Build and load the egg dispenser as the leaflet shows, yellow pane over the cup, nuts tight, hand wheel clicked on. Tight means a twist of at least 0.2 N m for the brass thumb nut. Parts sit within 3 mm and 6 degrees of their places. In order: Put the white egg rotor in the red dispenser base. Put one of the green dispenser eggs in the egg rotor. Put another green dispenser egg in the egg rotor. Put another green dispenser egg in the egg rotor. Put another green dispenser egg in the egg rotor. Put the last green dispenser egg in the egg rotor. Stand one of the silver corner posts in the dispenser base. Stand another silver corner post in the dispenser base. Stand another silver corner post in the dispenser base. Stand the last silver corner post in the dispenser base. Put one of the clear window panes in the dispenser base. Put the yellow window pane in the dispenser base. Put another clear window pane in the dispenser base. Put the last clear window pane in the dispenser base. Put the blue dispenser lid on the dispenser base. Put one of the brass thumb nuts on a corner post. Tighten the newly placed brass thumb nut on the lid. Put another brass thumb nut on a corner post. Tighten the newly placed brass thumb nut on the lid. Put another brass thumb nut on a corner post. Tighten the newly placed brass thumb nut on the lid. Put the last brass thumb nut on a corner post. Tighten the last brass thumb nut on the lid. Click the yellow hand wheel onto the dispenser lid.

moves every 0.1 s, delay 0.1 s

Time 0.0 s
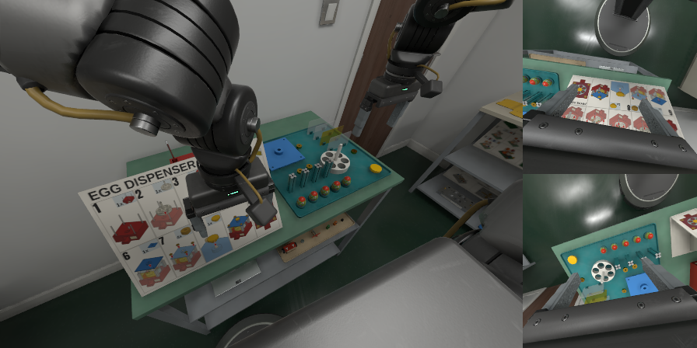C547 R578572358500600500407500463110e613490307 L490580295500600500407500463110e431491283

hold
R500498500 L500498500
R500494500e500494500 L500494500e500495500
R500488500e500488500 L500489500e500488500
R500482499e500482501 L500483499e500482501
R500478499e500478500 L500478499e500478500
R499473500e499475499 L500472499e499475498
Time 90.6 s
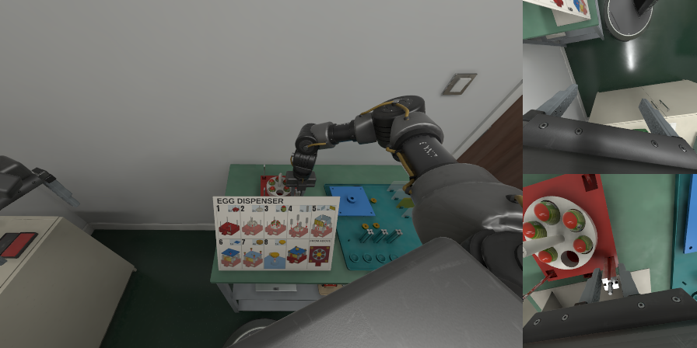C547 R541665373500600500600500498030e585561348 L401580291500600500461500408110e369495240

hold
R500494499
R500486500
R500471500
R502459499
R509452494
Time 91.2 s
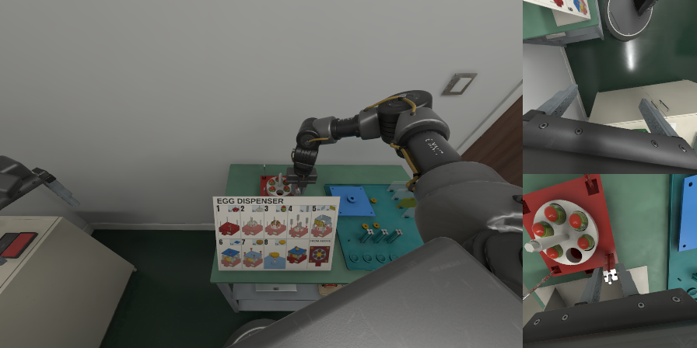C547 R541658373500600500600500498030e586558348 L401580291500600500461500408110e369495240

R519452489500500500504
R531459482e538473485
R540467476
R546473473
R548474472
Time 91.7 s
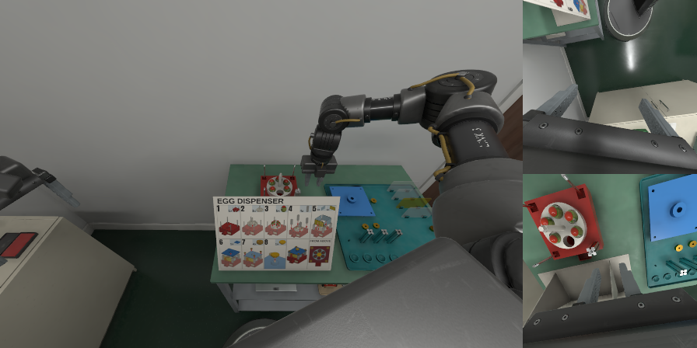C547 R554638365500600501600500498034e601545343 L401580291500600500461500408110e369495240

R547475472
R547479471e545490465
R548491471e542494463
R547504472e541506462
R544522474e535521465
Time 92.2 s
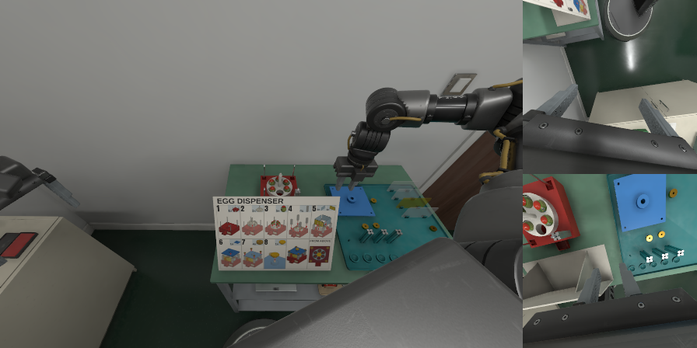C547 R577629352500600501600500498034e625540326 L401580291500600500461500408110e369495240

R539534477
R537542479
R535543480
R535543479
R533542479
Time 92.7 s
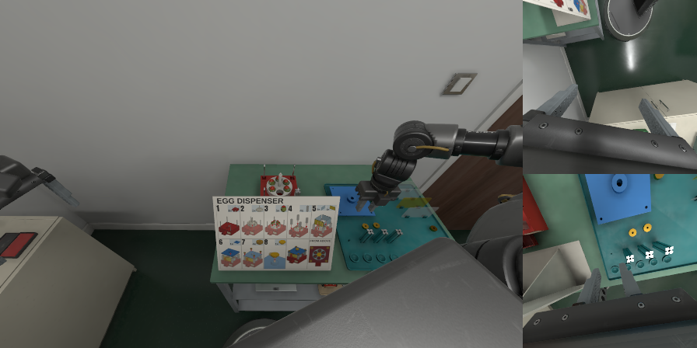C547 R595646340500600500600500498034e639550310 L401580291500600500461500408110e368495240

R530541482
R524539486
R515531492
R506520497
R501510499
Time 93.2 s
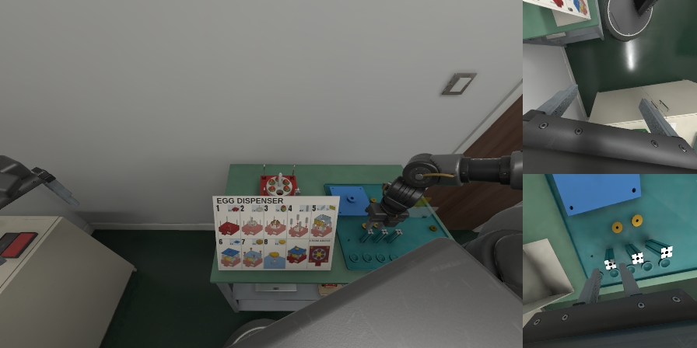C547 R607664333500600500600500498034e643556303 L401580291500600500461500408110e368495240

hold
hold
hold
hold
R500506501
